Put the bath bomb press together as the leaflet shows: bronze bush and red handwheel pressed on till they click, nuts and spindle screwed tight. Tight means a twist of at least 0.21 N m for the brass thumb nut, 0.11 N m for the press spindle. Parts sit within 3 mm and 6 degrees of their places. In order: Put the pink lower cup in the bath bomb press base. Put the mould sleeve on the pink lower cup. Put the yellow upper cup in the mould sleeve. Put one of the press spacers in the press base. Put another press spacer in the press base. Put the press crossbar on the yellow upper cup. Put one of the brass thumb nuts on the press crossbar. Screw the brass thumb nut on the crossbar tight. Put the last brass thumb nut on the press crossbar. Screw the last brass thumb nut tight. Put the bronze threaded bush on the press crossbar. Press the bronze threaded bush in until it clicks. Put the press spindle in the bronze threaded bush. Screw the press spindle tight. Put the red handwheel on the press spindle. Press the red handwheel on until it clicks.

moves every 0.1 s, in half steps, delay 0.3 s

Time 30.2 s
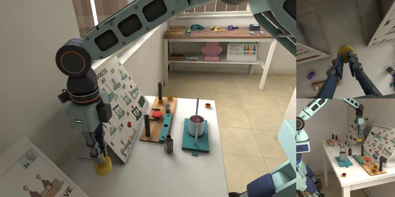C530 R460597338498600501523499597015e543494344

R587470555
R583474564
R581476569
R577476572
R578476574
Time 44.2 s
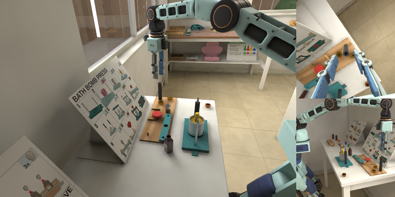C530 R506593468501600501555499583047e558520397

R505522497498500500500
R509544496
R508556498
R502554500
R500548500
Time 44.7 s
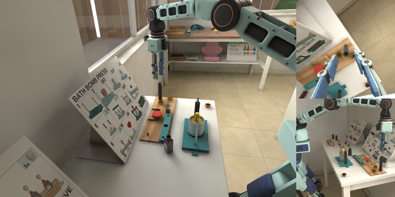C530 R506594467501600500555499583047e559519397

R500540500
R500524498
R500506500
hold
R500498500500500500460
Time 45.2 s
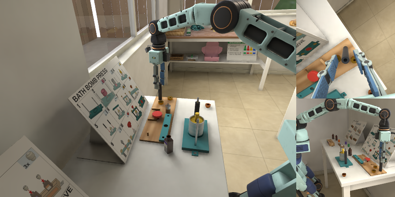C530 R507608467501600500555500584047e559521398

R500500500500500500460
R500500500500500500460
R500500500500500500466
hold
hold
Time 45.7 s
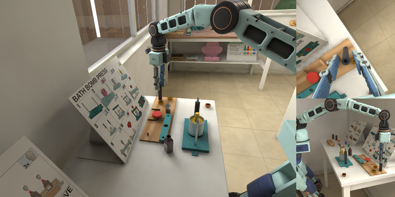C530 R507609467500600500555500584034e559522398

hold
hold
R500470500
R501438498
R509420479500498500500
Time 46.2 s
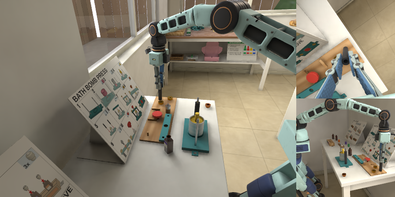C530 R507609467501600500555500584018e559522398

R516426455500496500500
R522440431500492500500
R529458415500490498500
R531468406498490499500
R531470406498490499500
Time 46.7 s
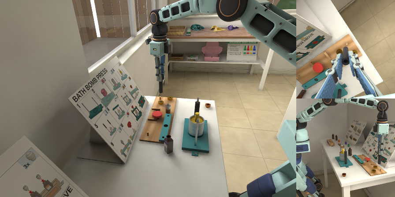C530 R509594462500600501554499584018e562509393

R531472408498490499500
R531472408498488499500
R533470406498488499500
R531470408498490499500
R531470408498490499500
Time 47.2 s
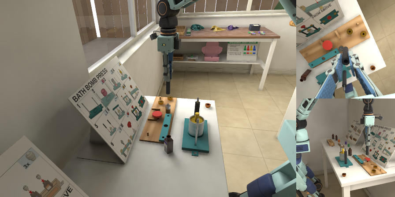C530 R516585438500600501546499589018e572486375

R531470406498490499500
R531470406498490499500
R531472408498490499500
R531472406498488499500
R531472406500488498500
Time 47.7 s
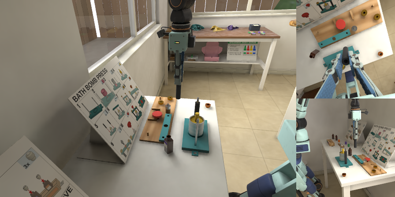C530 R525577412500600501536499593018e584472356

R531474408500488498500
R530482412498490499500
R523498433498494499500
R513514460498496499500
R504514483
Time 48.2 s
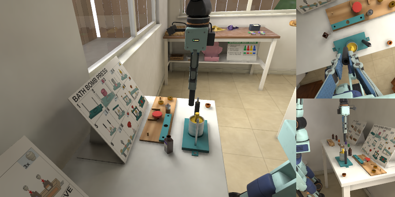C530 R533569386500600501526499597018e599466338

hold
hold
hold
hold
hold
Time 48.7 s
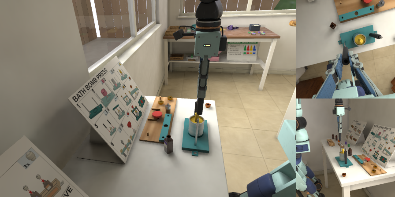C530 R536571376500600500522500597018e604465333

R498520499
R497536497502500501500
R498534499
R500526498
R500530500
R500538500
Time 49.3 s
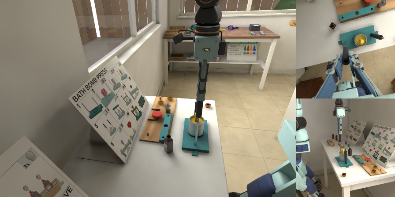C530 R535575376500600501522499597018e602465334

R500544500
R502550500
R500554500
R500554500
R500552500
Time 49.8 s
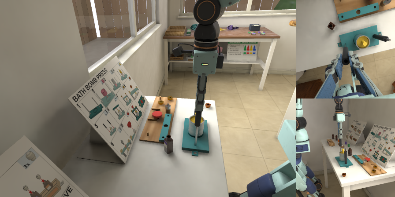C530 R535584375500600501522499597018e598466337

R500554500
R500554500
R500550500
R500538500e479510526
R500524500
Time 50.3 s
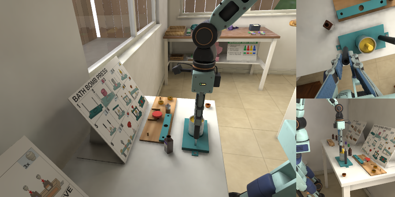C530 R535599375500600501522499597018e590468344

hold
R502504500
hold
hold
R500504500500500498516
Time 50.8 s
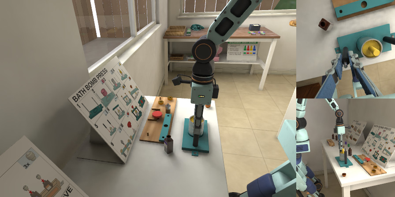C530 R535608375500600501522499597018e585470350

hold
hold
hold
hold
R500500500
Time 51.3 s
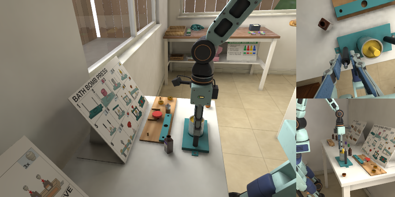C530 R535608375500600501522499597031e585470350

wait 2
R500466500
R499430502
R494410508500492502500
R484414518498480500510
R465442535498446499500
R453476551500414498517
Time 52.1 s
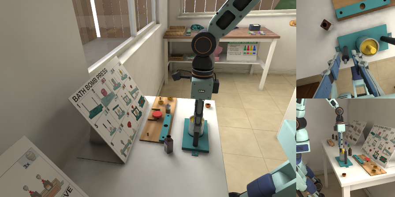C530 R535601376500600501522499597034e589468346

R445504561500400498500
R442520566500398500505
R442544566500400500500
R445564561500404502500
R448578556500408502500
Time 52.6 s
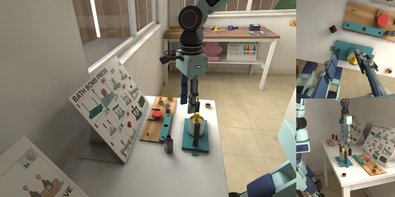C530 R526589386500600500466500594051e588469349

R455584550502418501500
R469574534502446501500
R483556516500476502500
R493530506501492504500
hold
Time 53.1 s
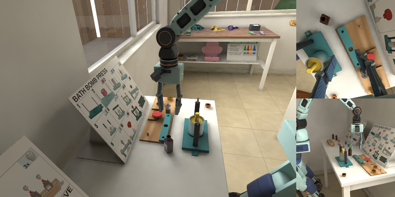C530 R512606403501600500406501533056e573482371

R500500500
hold
R500506500
R500530500
R500556502501502498500
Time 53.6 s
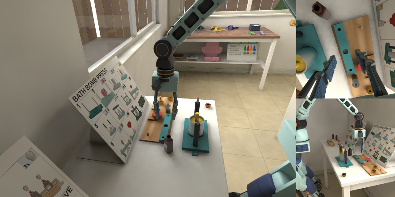C530 R510614405500600500402500522056e570487376

R500560502
R500548502
R502526500
hold
hold
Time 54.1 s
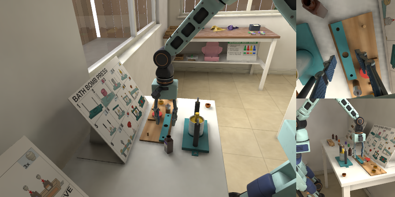C530 R510623406501600501403501523056e566492379

R500500500500500500460
R500500500500500500460
R500500500500500500460
R500500500500500500460
R500500500500500500470
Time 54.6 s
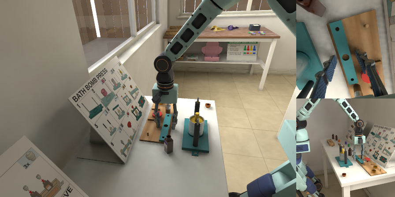C530 R510627405501600501403501523053e564493380

hold
hold
hold
R498470500
R498436500
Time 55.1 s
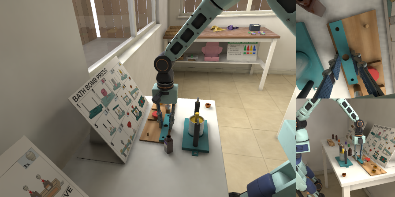C530 R510627405501600501403501523030e564493380

R500410500
R502400500
R504396499
R509402496
R532414486
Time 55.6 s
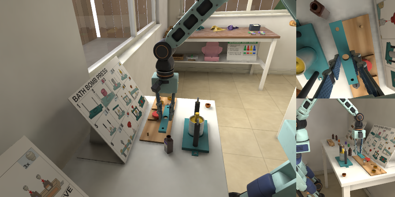C530 R510612406500600501403500523030e569487376

R555434474
R576462465500500500500
R583486461
R571498468
R550502478500500498500
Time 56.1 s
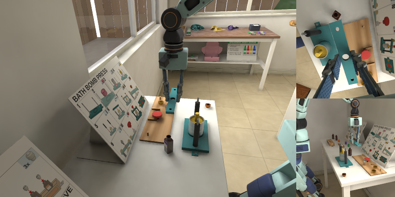C530 R519589401500600502403500523030e582475364

R526504488
hold
hold
hold
R524500498
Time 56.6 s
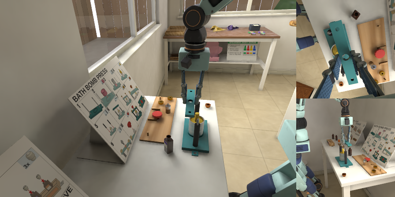C530 R532589394500600502403500523030e592469353

R546504495
R540514496
R520524499
R504518499
hold
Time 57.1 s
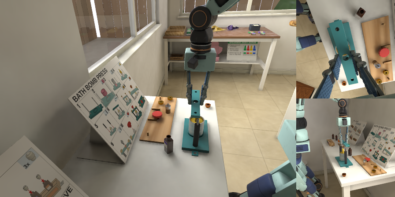C530 R539590394500600502403500523030e594468351

hold
R500500500
hold
R500506502
R500512502
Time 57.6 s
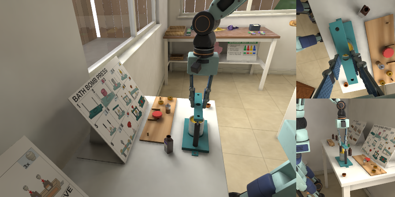C530 R540593394501600501403500523030e594468351

R500516500
R500516500
R500516500
R500514500
R502508500
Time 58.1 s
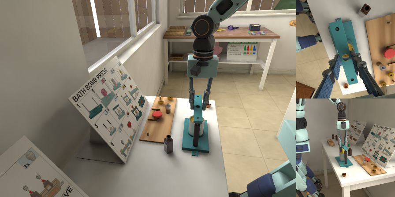C530 R540596394501600501403500523030e593469353

hold
R500504500
hold
hold
R500500500
R500496500
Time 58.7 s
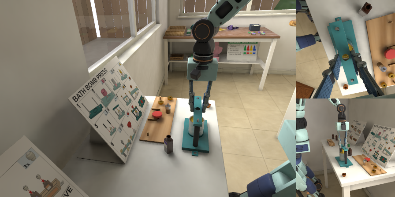C530 R540598394501600502403500523030e592469354

R500498498
R499502496
R500502498
R500500502
R501500506498500500500
R502500508
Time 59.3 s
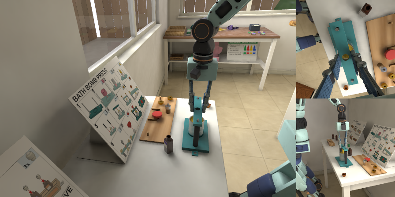C530 R540598393501600501403500523030e592469354

R500500502
R500498500
R504498499
R506498499
R502500500
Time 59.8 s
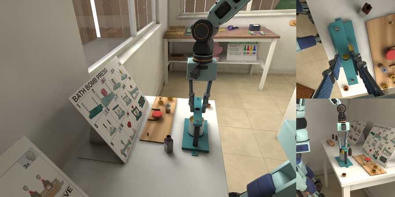C530 R540598394500600500403500523030e592470355

R498500500
R494500501
hold
hold
R500498500
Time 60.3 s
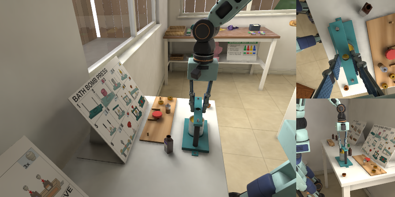C530 R540598394500600501403500523030e592470355

R502500500
hold
hold
hold
R500506500
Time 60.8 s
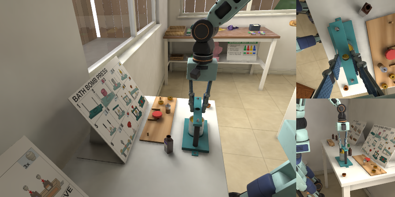C530 R540599394500600501403500523030e592470355

R500512500
hold
R500504500
hold
hold
R500504500502500500514
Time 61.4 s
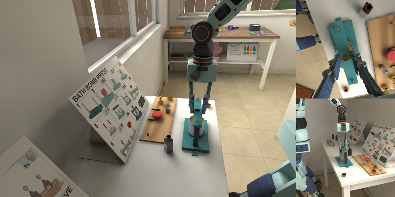C530 R540600394500600500403500523030e592470356

hold
hold
hold
hold
hold
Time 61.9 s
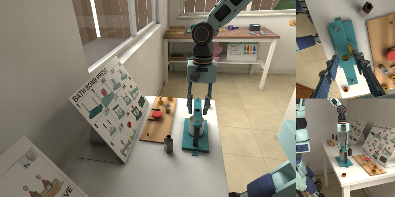C530 R540601394500600501403500523044e591470356

R499466502
R494434510500500500503
R478436538500496500500
R461460569500492500504
R448486591498490499500
R447504595498490499500e465540587
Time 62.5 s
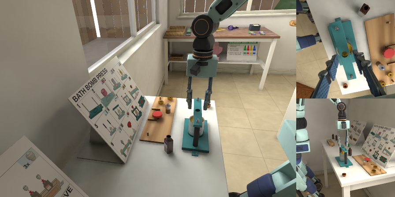C530 R539593395500600501403500523045e594469352

R447520595500490500500
R449530595502490501503
R448540591502490501500
R448546589502490501500
R450550590502490501500
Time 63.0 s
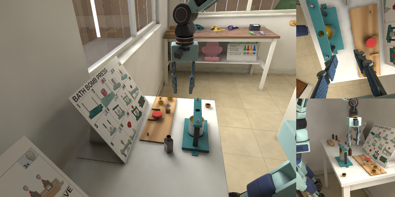C530 R527590418501600500401501515049e587477370

R451552588502490501500
R450554584500490502500
R453554579502490501503
R470556553
R485552524
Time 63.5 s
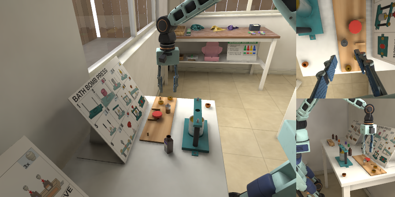C530 R514602442501600500400501505052e574496390

R496530507
hold
R500500500500500502500
hold
hold
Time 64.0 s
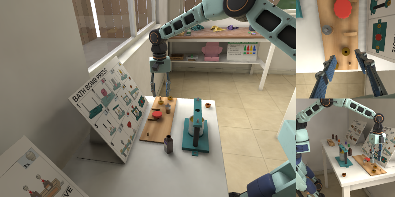C530 R508615454501600500400501501055e567513399

R500500498
hold
hold
hold
R500526500
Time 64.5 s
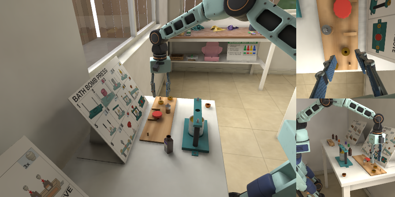C530 R508615454501600500400501501055e567512399

R500552500
R498556500
R498542500
R500524500
hold
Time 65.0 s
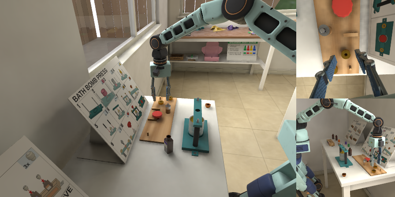C530 R508622454501600500400501501055e567515400

hold
R500500500500500500460
R500500500500500500460
R500500500500500500460
R500500500500500500460
R500500500500500500463
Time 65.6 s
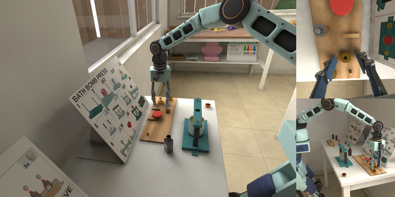C530 R507626454501600500400501501055e566518401

hold
hold
hold
hold
hold
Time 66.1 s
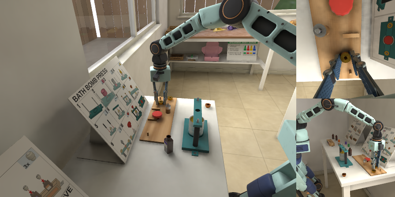C530 R507626454501600500400501501027e566518401

R501470498
R502438493
R509418477500496500500
R515418459500490500500
R524426439500486500500
R531442425498482499500
